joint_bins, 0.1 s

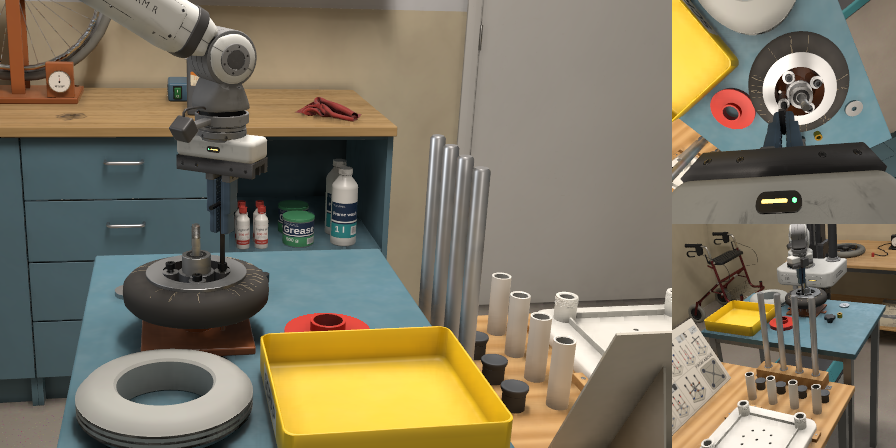R joints -24 30 91 0 59 -35, 582 234 162, 0 1 -100, -86 52 0, 5. Torso joints 489. Base. Camera 511 -932 534, 18 94 -30, 98 -18 4

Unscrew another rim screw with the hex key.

129 128 129 129 127 82 0 128 128 128 128
